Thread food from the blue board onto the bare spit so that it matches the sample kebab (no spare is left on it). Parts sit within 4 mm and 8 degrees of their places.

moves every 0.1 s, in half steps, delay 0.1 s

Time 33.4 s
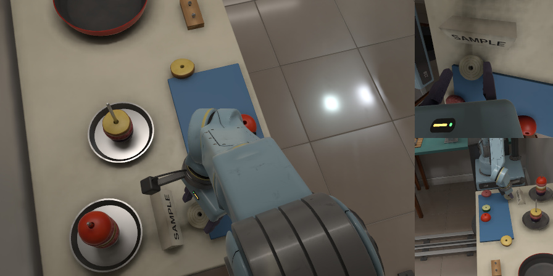C569 R491685287477593471443512582061e515575252

R499518496498500502500
R501522496
R506520499
R506512499
hold
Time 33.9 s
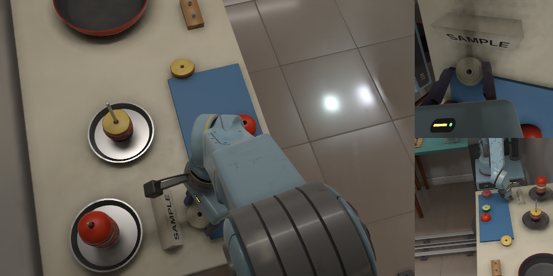C569 R492689287476592470443512582061e514577254

hold
R498500500500500500484
hold
hold
hold
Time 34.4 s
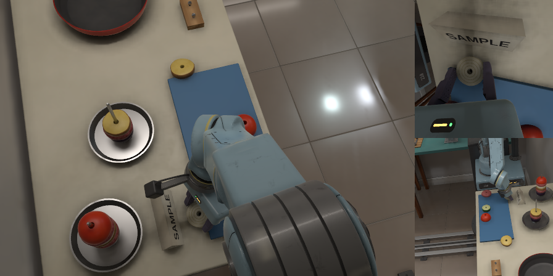C569 R492689287476592470443512582051e514578255

hold
hold
hold
R500500500500500500495
hold
hold
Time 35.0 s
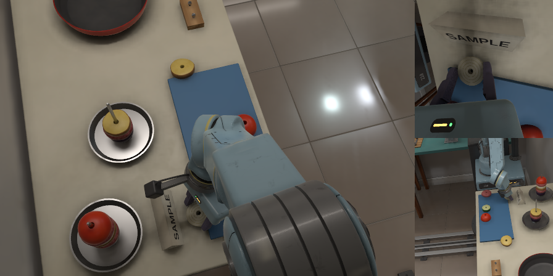C569 R492689287476592470443512581048e514578255

hold
hold
R500480502500500502500
R497456505500502502500
R490432512501506506500
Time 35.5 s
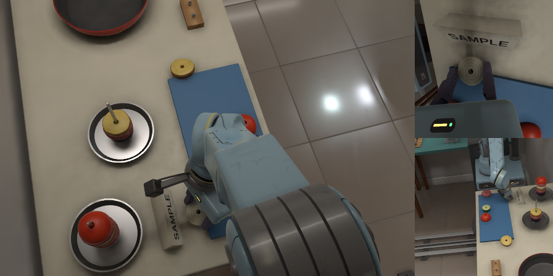C569 R491686287475592470443511582048e515577254

R478418525500510510500
R471416538498512513500
R461422550497514515500
R454430558497518517500
R453434562497518519500
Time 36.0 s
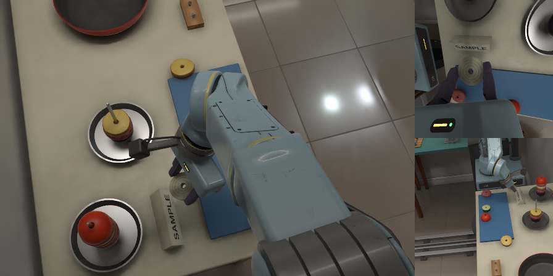C569 R484665297463589473452507587048e519572247

R449442565497518519500
R446448569499518518500
R444458572499518518500
R446468571499518518500
R458484557498514513500
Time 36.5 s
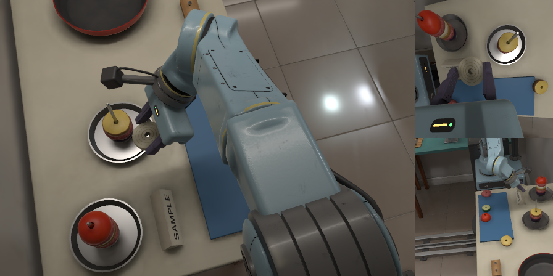C569 R469651315445581479466502594048e518576254

R469494541500508508500
R482498524501504506500
R492500512501504504500
R497500505
R496502503
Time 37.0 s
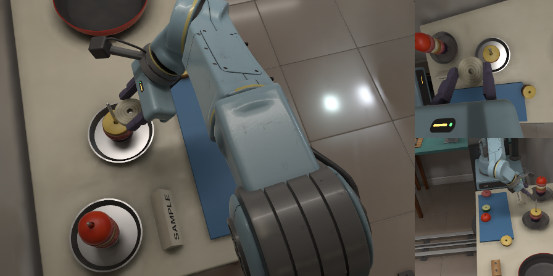C569 R463649323438577483473500596048e516581259

R498502502
hold
hold
R483502509
R463502519
R450504526
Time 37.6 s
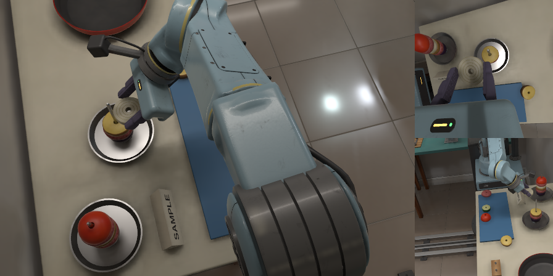C569 R462649324438577483473500596048e515582260

R452506525
R467516519
R487522509
R498524502
R500530500
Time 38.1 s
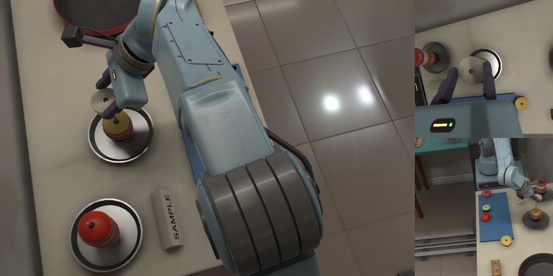C569 R452653330439577483473500596048e509589266

R500554500e488518510
R500574500
R500572500
R500554498
R500534498
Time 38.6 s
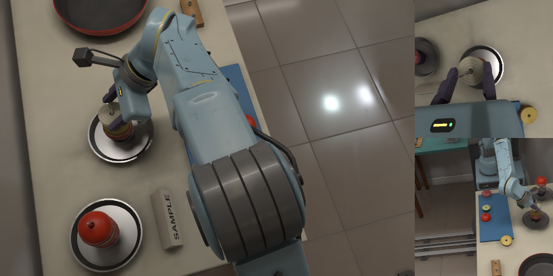C569 R452668330438577482472500596048e507594269

R500518500500500500519
R502508500
hold
hold
hold
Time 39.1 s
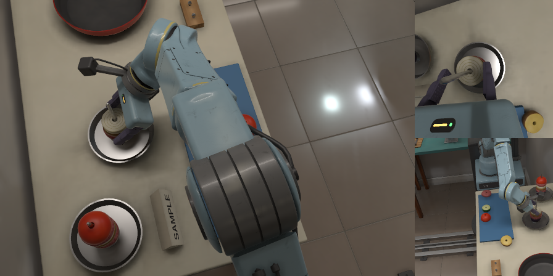C569 R452673330438577483473499596067e506595271

hold
R518490507
R539482515
R570478513
R589484506
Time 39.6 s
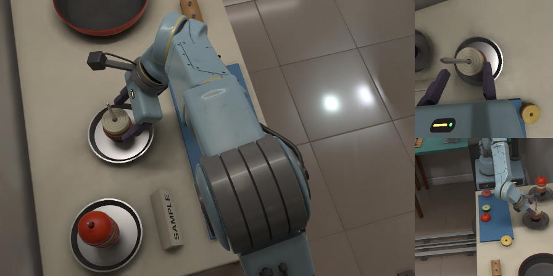C569 R458670332438577483473500596067e509595271

R596492482
R591502456
R586506441
R584510437
R584512437
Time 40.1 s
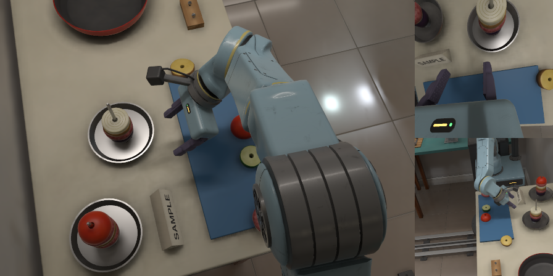C569 R483670322438577483473499596067e522585266

R581510436
R583510435
R582510438
R584512437
R584516437
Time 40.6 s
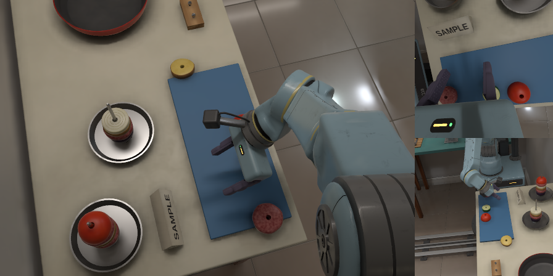C569 R505673305438577483473499596067e533576258

R582524438
R575528443
R558530454
R541530468
R523524483
